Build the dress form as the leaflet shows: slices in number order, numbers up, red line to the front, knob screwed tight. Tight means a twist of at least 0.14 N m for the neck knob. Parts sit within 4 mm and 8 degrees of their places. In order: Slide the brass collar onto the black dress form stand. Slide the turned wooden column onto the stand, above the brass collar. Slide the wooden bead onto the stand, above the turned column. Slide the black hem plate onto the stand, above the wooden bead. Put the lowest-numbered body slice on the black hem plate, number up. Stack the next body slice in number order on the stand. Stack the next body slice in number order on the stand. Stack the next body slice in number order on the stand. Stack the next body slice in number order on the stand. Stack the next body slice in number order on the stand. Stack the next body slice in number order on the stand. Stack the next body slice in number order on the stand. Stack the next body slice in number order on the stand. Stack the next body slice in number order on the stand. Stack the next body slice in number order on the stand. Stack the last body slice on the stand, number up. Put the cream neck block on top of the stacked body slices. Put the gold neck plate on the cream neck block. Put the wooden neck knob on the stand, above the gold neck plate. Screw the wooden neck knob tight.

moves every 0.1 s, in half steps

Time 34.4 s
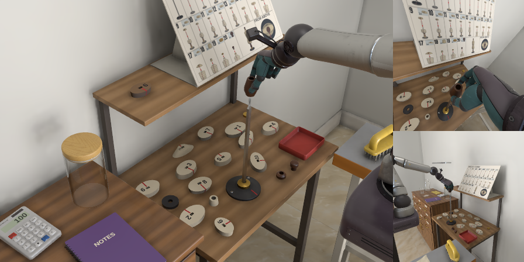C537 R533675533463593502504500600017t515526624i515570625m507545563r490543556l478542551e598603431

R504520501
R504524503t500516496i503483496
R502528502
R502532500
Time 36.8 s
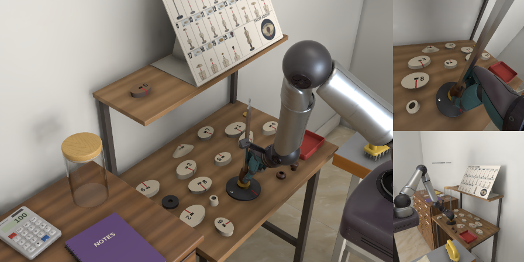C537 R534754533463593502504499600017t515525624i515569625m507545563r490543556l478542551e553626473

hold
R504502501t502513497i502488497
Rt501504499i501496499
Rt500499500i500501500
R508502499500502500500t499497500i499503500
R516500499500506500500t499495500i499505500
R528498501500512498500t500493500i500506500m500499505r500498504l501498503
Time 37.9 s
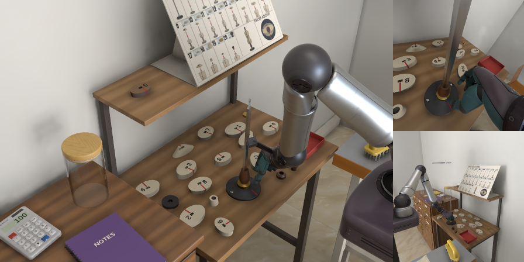C537 R542754534465593507517499599028t515517624i515576625m507543570r490541561l478540555e552626470

R577500522497540495500m500500503r500500502l501499504
R574502528499540496500r500500502
R564504530499538496500r500500502
R553504530499532496500
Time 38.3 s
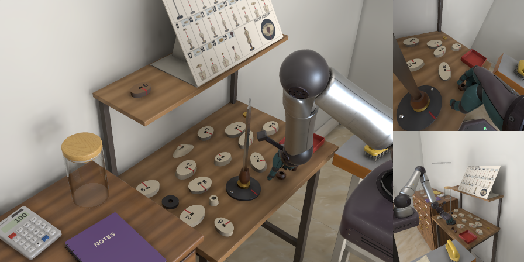C537 R557755539470594514542500591028t515517624i515576625m507544574r490541565l479539559e551629467

R538502527498524498500r500499501
R529502521498518498500
R516502513
hold
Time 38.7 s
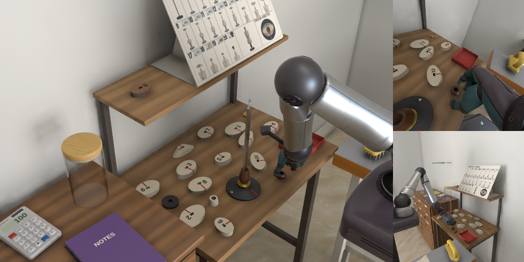C537 R562755543474595517553500585028t515517624i515576625m507544574r490540566l479539559e549632466

R504500503500502500500
hold
hold
R509508508t501501500
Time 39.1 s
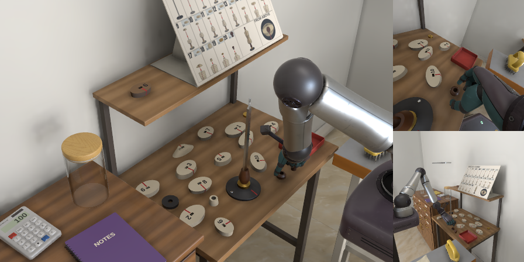C537 R562755543474595517554500584028t515517624i515576625m507544574r490540566l479539559e548632466

R515518517t501506500i501495500m500500499r500500499
R516526521t500501500i500500501m499500500r500500501
R513532517t500507499i500493499m500500499r500500499
R506534509t499499500i499501500m500500501r500500501
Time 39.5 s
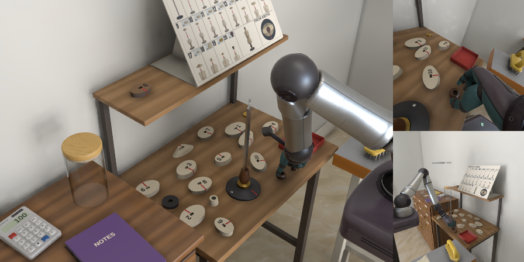C537 R564759546474595517554500584024t515520624i516574626m506544574r490540566l479539559e548634474

R504534503
R504528501t500497501
R502520500
R502510500
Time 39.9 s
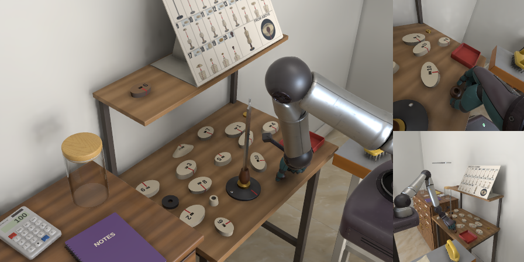C537 R565765546474595517554500584025t515519625i515574625m506544574r490540566l479539559e546638479

hold
hold
hold
Rt500507500i500495500
hold
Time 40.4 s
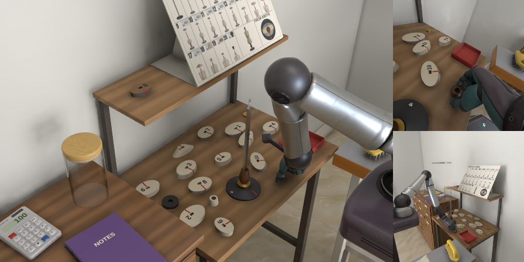C537 R564765546474595517554500584021t515522625i515572625m506544574r490540566l479539559e546639479

Rt500507500i500495500
Rt500506500i500495500
Rt500501500i500497500
Rt500504499i500495499m500500499r500500499
Rt500509498i501491498m500500497r500500497l500500498
Rt501513497i502488497
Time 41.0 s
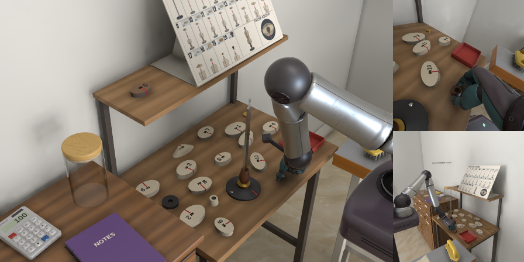C537 R565765546474595517554500584015t515526625i515569626m506544573r490540565l479539559e546639479

R502490500m500500497r500500497l501500497
R502474500t501513497i501487497m500500497r500500497
R504450501500498500500m500500497r500500497l501501497e519462471
R504428501500496500500i501488497m500500497r500500497
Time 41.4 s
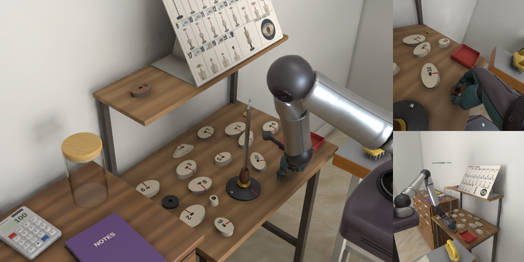C537 R565761546474595517553500585014t515527625i515568625m507544569r490540562l479539556e547635477

R502408500500492500500
R500392502500490500500m500500497r500501497l500500498
R500382502500486500500
R496376501500484500500m500500497r500501497l500500498
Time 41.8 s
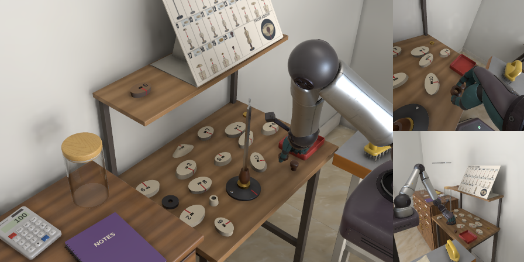C537 R564743546473595515548500588014t515527625i515568625m507544566r490541558l479540553e557621467

R490376500500482500500
R482378497500482500500
R475380493500482500500m500501498r499501499l500501499
R469380492500482500500
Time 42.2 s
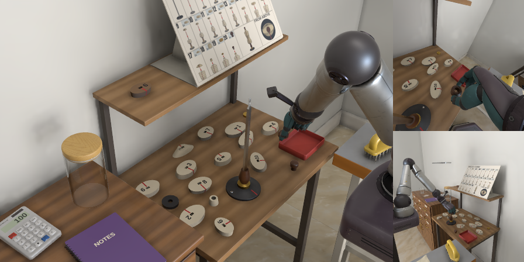C537 R561722546472595512538500592014t515527625i515568625m507544564r490541557l479540552e570611451

R463382489500484500500
R460382485500484500500r500502499l500501500
R457384480500486500500
R454386475500486502500
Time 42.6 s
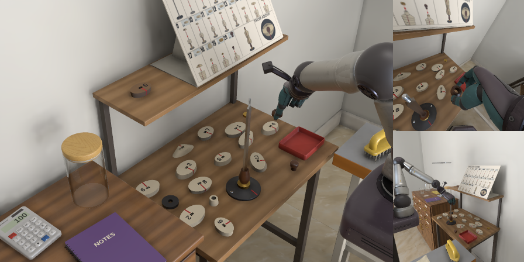C537 R554701543471595509529500596015t515527625i515568625m507545563r490543556l478542551e579609436

R450390471500484502500
R447394466500484500500
R444410463500484500500
R437432464500484500500
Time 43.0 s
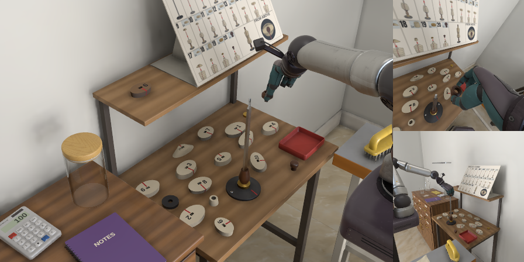C537 R544682538470595506520500598015t515527625i515568625m507545563r490543556l478542551e586610427

R438458471500486500500
R447482480500490500500
R464498487
R483502495
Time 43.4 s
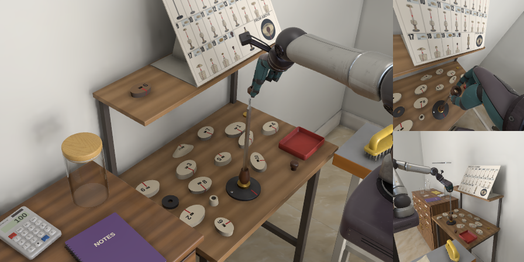C537 R534678533470595504514500599015t515527625i515568625m507545563r490543556l478542551e586611425

R494500499500498502500
hold
hold
hold
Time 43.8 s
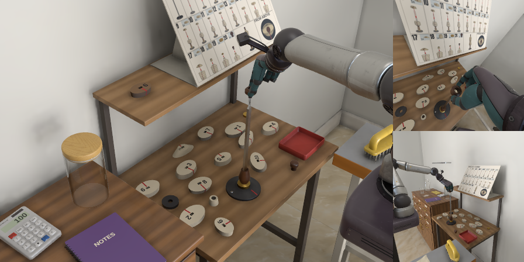C537 R533678533469595504513500599015t515527625i515568625m507545563r490543556l478542551e586611425

R502508500
R502514500
R502520500
R502524500
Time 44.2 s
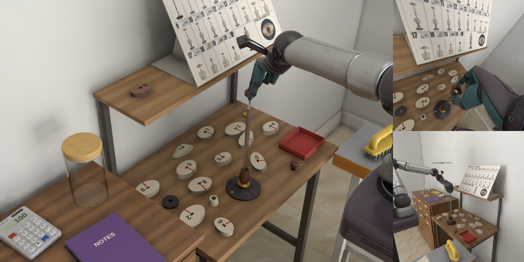C537 R533680533469595504513500599015t515527625i515568625m507545563r490543556l478542551e585611425

R502528500
R504532501
R504538501
R504542503
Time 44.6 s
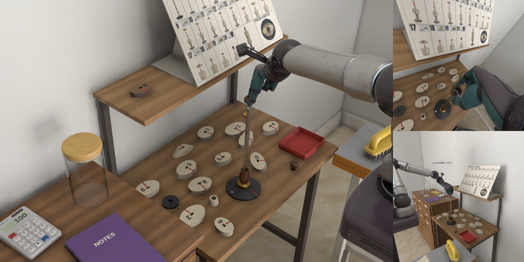C537 R533685533469595504513500599015t515527625i515568625m507545563r490543556l478542551e584612426

R502556500
R502568500
R502586500
R504600501
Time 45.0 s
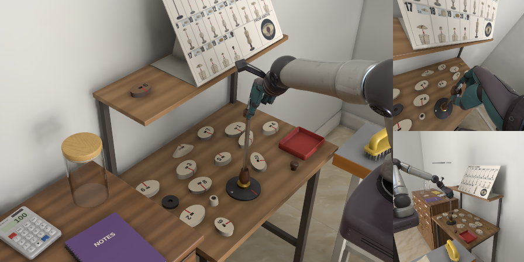C537 R533697533469595504513500599015t515527625i515568625m507545563r490543556l478542551e580612429

R504610501
R504614501
R504616501
R502616500
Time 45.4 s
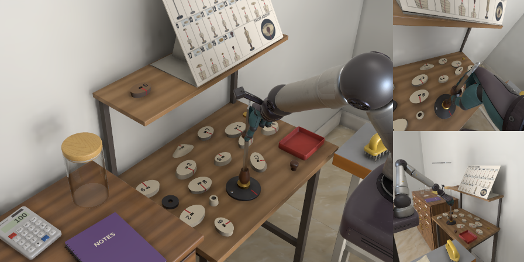C537 R533717533469595504513500599015t515527625i515568625m507545563r490543556l478542551e571614438

R502616500
R504614499
R504598499
R504580499
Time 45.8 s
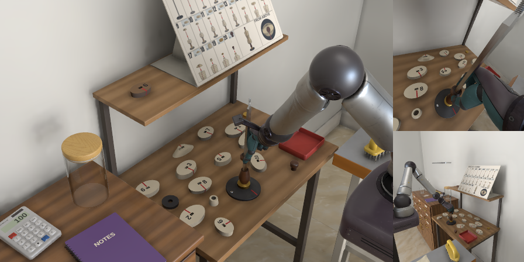C537 R533738533469595504513500599015t515527625i515568625m507545563r490543556l478542551e561618453

R502554498
R502534498
R502516500
hold
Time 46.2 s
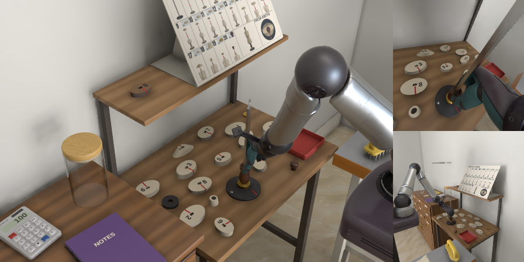C537 R533745533469595504513500599015t515527625i515568625m507545563r490543556l478542551e557622459

R502500500498500500500
hold
R502500500
Rt500510497i502491498
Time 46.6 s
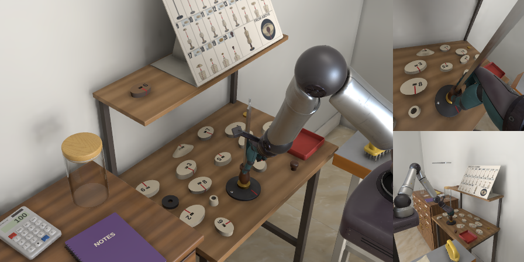C537 R533745533469595503513501599015t515527625i515568625m507545563r490543556l478542551e557622459

Rt500503499i501497499
R504502499t500499500i500501500
R506502499t500497500i499503500
R508500499t500495500i499505500
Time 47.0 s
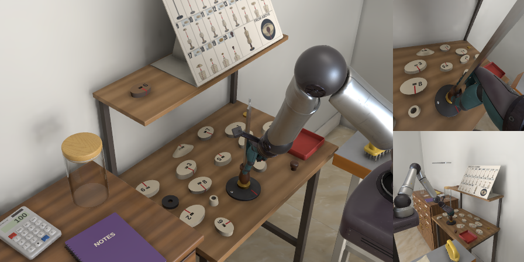C537 R534746533470595503513501599017t515525625i515570625m507545563r490543556l478542551e557622459

R519498497500502500500t500482500i500517500m500499505r500498504l501498502
R532494490500506500500i500514500m500498507r500499503l501497503
R550494472500508500500t500489500m500498508r500498507l501498505
R556494451m500500506r500499504
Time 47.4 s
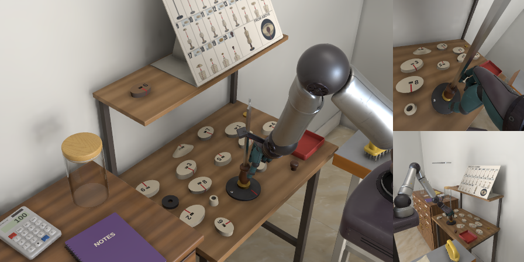C537 R538745531470595504515501599040t515509625i514585625m507543569r490542560l479539554e558620458

R538498424m500501504l500500503
R506500401500496500500m500501503r500500502
R465506400502488500500r500500502l500500502
R432510415500480500500r500500502
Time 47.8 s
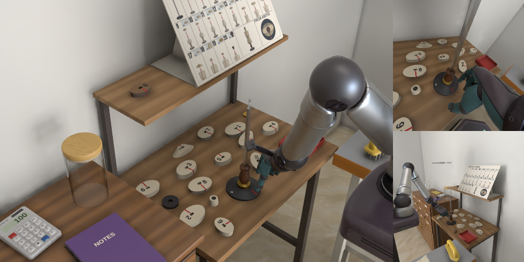C537 R540745516470595504514500599041t515509625i514585625m507544574r490541564l478539557e561621442

R407516440500474500500r500500502l500500502
R391520462500472500500
R384522481500472500500r500499501
R379522494500470500500
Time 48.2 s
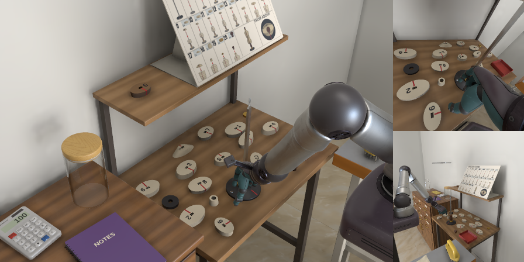C537 R522749508470595500498500600041t515509625i514585625m507544574r490541566l478539559e559628434

R379520505500470502500
R380520513500470502500
R381518519500472502500
R384518524500472502500
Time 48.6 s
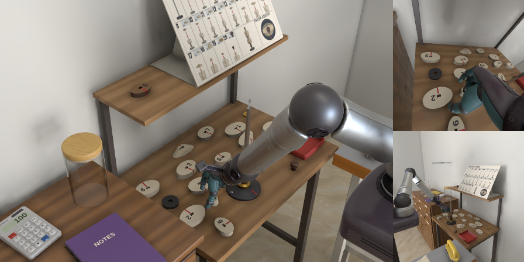C537 R500753509470595494480500598041t515509625i514585625m507544574r490540566l478539559e552633443

R394514523500472502500
R409512522500476502500
R429508520500480502500
R448506515500484500500
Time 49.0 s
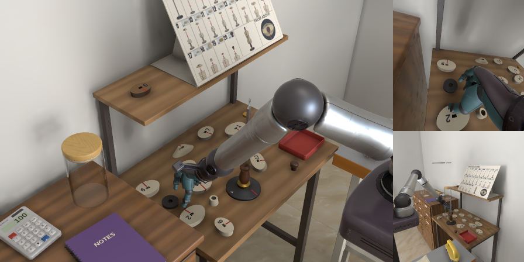C537 R483756513471595489465500594041t515509625i514585625m507544574r490540566l478539559e546637454

R472502511
R487498504
hold
hold
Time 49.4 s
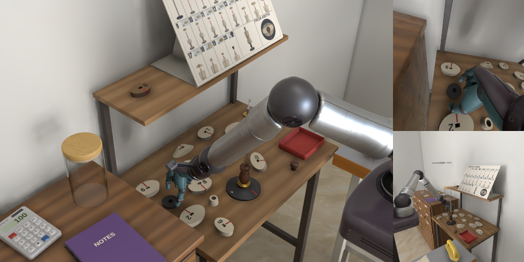C537 R479756514472595488461500592041t515509625i514585625m507544574r490540566l478539559e545638458

hold
R498508510
R494516519
R494526523
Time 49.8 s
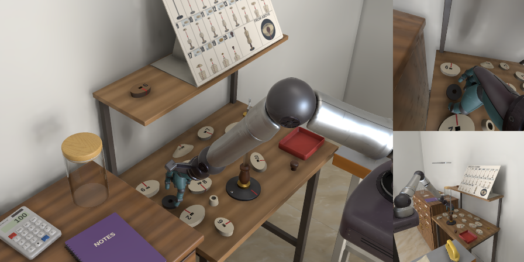C537 R478758516472595488462500592041t515509625i514585625m507544574r490540566l478539559e544640459

R495530517500500502500
R498532510
R501534504
R502526502
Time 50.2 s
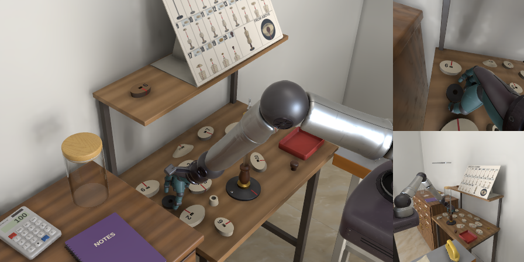C537 R477763518471595488461500592041t515509625i514585625m507544574r490540566l478539559e542644463

R504520501
hold
hold
hold
Rt500503500i501495500
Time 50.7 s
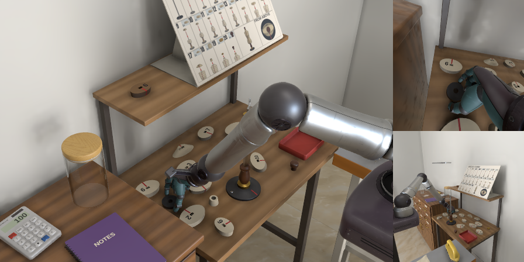C537 R477766518471595488462500592041t515509625i514585625m507544574r490540566l478539559e541645464

hold
Ri500495500
Ri500495500
Rt500503500i500495500
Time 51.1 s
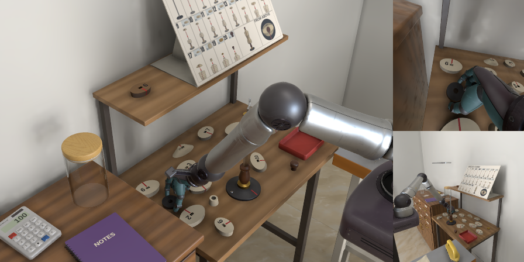C537 R477766518471595488461500592038t515509625i515580625m507544574r490540566l478539559e541645464

Ri500495500
Rt500504500i500495500
Ri500495500
R502500500t500504500i500495500
Rt500503500i501497500
Rt500508500i501493499m500500498r500501498l501500498
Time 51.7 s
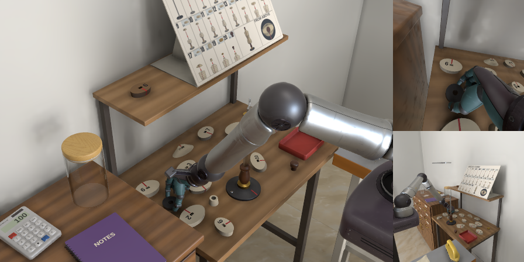C537 R477766518471595488462500592034t515510625i515574626m507544574r490540566l478539559e541645464

Rt500509499i501492498m500500497r500500497
R502492500t500511499i500491498m500500497l501501497
R504474501t500510499m500500497r500500497
R508450501500498500500t500510499m500500497r500500497l501501498
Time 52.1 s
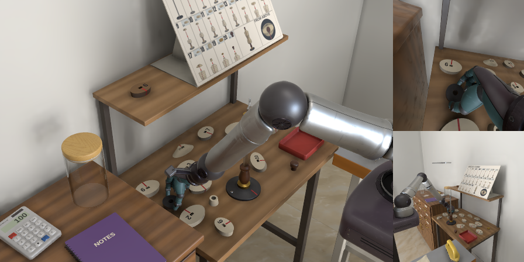C537 R477764518471595488461500592032t515511625i514573625m507544570r490540562l479540556e542644464

R516426503500496500500i501491499m500500497r500500497l500500498
R525408507500494500500m500500497r500500497l500500498
R539392511500490500500
R548386515500486500500m500500497r500501497l500501498
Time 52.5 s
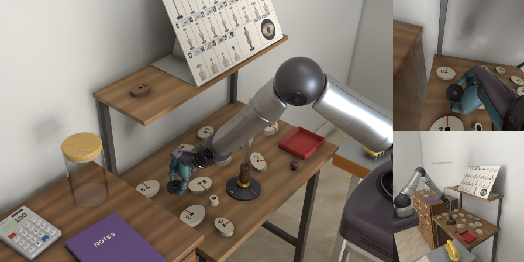C537 R481750519472595487458500591032t515512624i514574625m507544567r490540559l479540554e549631466

R556384518500484500500
R562386519500484500500m500500497l500501498
R564388518500484500500m500501498r499501499
R564388518500484500500
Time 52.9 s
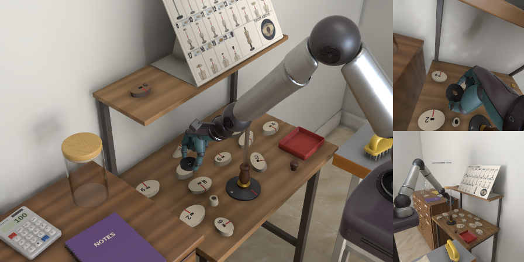C537 R492728522473595485449500586032t515512624i514574625m507544564r490541557l478541552e566613474

R562386519500484500500
R560384519500486500500m500501499r500501499l500501499
R558384519498488500500
R556382518498490500500
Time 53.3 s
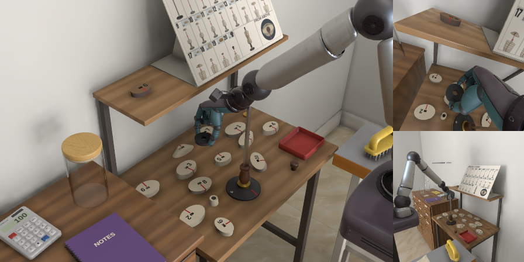C537 R503707525474595482442500582033t515512624i514574625m507545563r490542556l478542551e586601477

R553382520
R553382520
R557386521500502500500
R567394524500508500500
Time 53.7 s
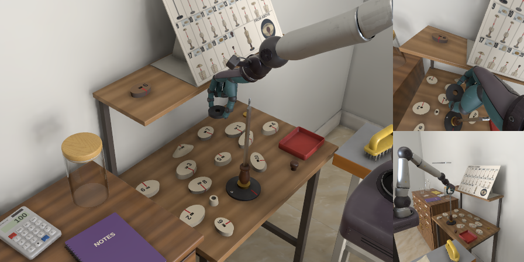C537 R512687529475595482441500581033t515512624i514574625m507545562r490542556l478542551e603594473

R581406527500518500500
R590430529500524500500
R591462523500528500500
R580490517500526498500
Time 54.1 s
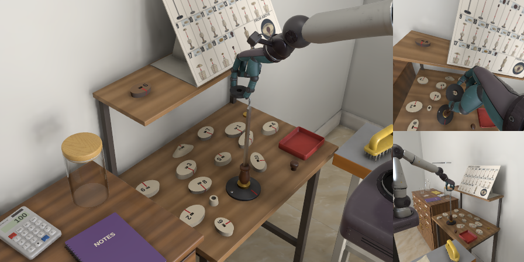C537 R527676533472595486454499589033t515512624i514574625m507545562r490542556l478542551e619592467

R562510507498522498500
R540516501500516500500
R520510500500508500500
R508504499
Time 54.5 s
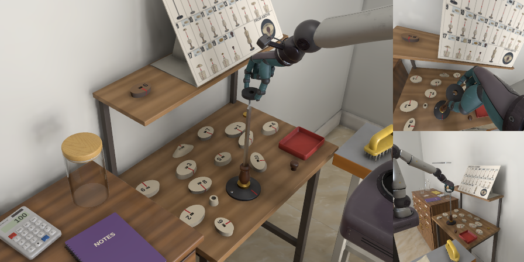C537 R534678533471595488461500592033t515512624i514574625m507545562r490542556l478542551e624592465

hold
hold
R501506504
R498512510
R498520510
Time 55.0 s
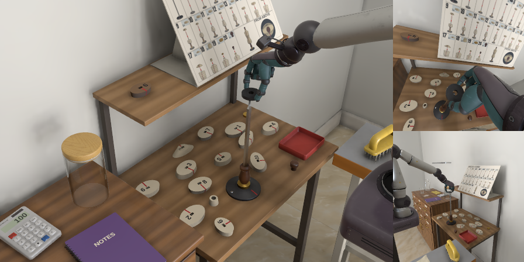C537 R533679534471595488461500592033t515512624i514574625m507545562r490542556l478542551e623592466

R501524506
R502528500
R504532501
R502536500
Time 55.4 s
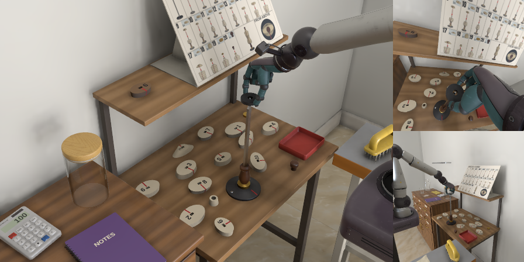C537 R533684535471595488461500592033t515512624i514574625m507545562r490542556l478542551e620592467

R502542500
R502554500
R502568500
R502586498
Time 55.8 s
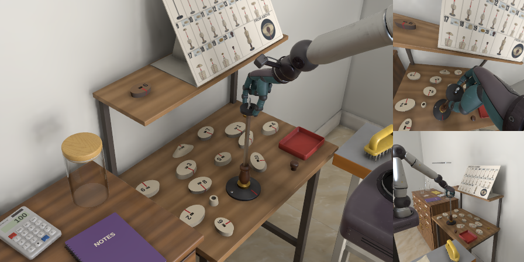C537 R533694535472595488461500592033t515512624i514574625m507545562r490542556l478542551e614593469

R502600500
R504606501
R504604501
R504600499
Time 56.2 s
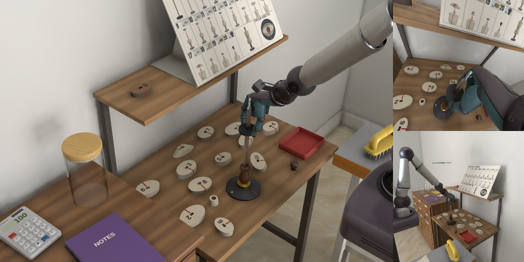C537 R533712535472595488461500592033t515512624i514574625m507545562r490542556l478542551e601595477

R502600498
R502600498
R502598500t499509499i502490498r500501500e413548553
R502588500
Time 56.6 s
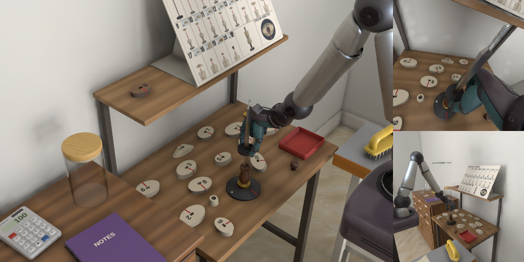C537 R533730535472595488461500592033t515512624i515574625m507545562r490542556l478542551e587602488

R502574498
R504552499
R504534499
R502518500
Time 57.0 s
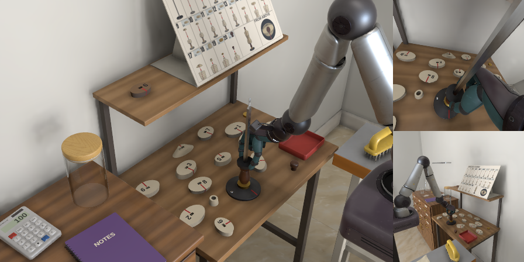C537 R533741535471595488461500592033t514511624i516573625m507545562r490543556l478542551e578609494

R502506500
hold
Rt501510500i500492499
hold
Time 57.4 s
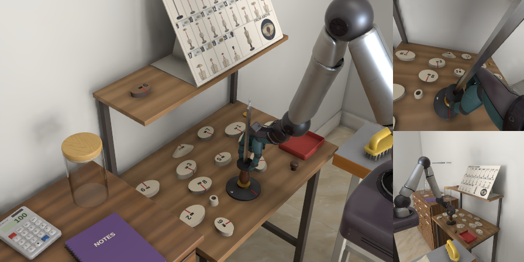C537 R533741535471595488461500592033t514511624i515573625m507545562r490543556l478542551e577610494

Rt501508500i500494499
R504500501t500502500i501497500
Rt500498500i501500500
R504502501t499496500i500503500
R508500501t499495500i500505500
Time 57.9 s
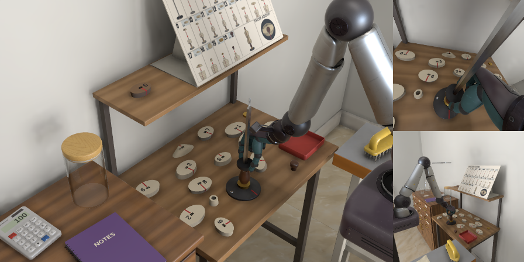C537 R533742535471595488461500592036t514509625i515575626m507545562r490543556l478542551e577610495

R519500508500504500500t500485499i500522499m500499505r500498503l500498503
R534498514500508500500t500484499i500522500m500498507r500497504l500499503
R553498530500512500500t501489500i500517500m500499508r500499505l500499504
R567500547500516500500i500507500m500499507r500499503
